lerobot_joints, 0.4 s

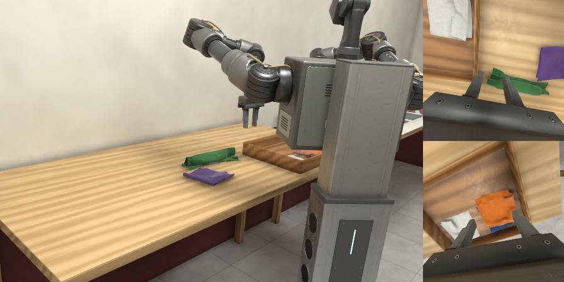R joints 112 9 -120 83 -66 25 -46, 581 -119 962, 0 0 -100, 50 -87 0, 79. L joints 114 33 -109 132 -70 12 42, 405 204 970, -1 -4 -100, -55 83 -3, 42. Torso joints 701. Base. Camera -1130 576 1346, 95 -13 -28, -12 -99 7
{"right_j1.pos": 112.1, "right_j2.pos": 9.2, "right_j3.pos": -120.3, "right_j4.pos": 83.4, "right_j5.pos": -66.1, "right_j6.pos": 24.9, "right_j7.pos": -46.5, "right_grip.pos": 72, "left_j1.pos": 114.5, "left_j2.pos": 33.2, "left_j3.pos": -108.7, "left_j4.pos": 132.4, "left_j5.pos": -70.4, "left_j6.pos": 11.9, "left_j7.pos": 41.7, "left_grip.pos": 38, "t1.pos": 700.8, "forward.pos": 0.0, "left.pos": 0.0, "turn_left.pos": 0.0}

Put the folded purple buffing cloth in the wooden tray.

{"right_j1.pos": 112.0, "right_j2.pos": 9.3, "right_j3.pos": -120.3, "right_j4.pos": 83.4, "right_j5.pos": -66.0, "right_j6.pos": 24.7, "right_j7.pos": -46.5, "right_grip.pos": 72, "left_j1.pos": 115.7, "left_j2.pos": 35.8, "left_j3.pos": -112.4, "left_j4.pos": 133.7, "left_j5.pos": -70.2, "left_j6.pos": 10.3, "left_j7.pos": 24.8, "left_grip.pos": 38, "t1.pos": 702.1, "forward.pos": 0.0, "left.pos": 0.0, "turn_left.pos": 0.0}
